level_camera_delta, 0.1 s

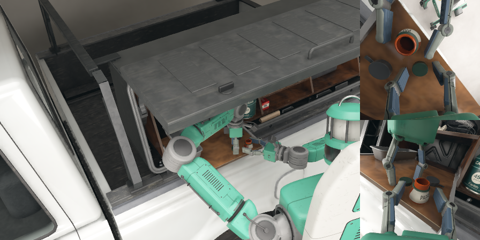R 189 1113 1207, -84 9 54, 54 0 84, 59. L 133 1114 1201, 0 100 0, -1 0 -100, 51. Base. Camera 1128, -6 62 78, 100 9 0

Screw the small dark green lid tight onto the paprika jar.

R498500501500499500460 L501501499500500500460
